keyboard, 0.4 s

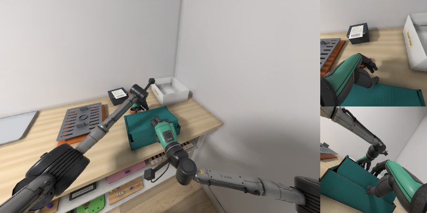R -16 381 326, -29 62 72, -23 -78 58, 37, tips 15 21 124, 24 73 125, 6 73 126, -10 40 66, -21 40 59. L -87 421 522, 37 90 23, 76 -15 -63, 17, tips 14 -30 124, 24 -63 126, 6 -62 125, -10 -40 66, -22 -39 59. Base. Head -6 30. Camera 479, 1 61 79, 100 -1 0

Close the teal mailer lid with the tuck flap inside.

R> d4 f7 s8 k6 l2 z16 thumb 0 -9 0 index -1 9 -1 middle 1 9 -1 L> x17 thumb 5 -26 -8 index -1 13 -4 middle -1 11 -4 ring 0 0 -3 little 1 0 -2
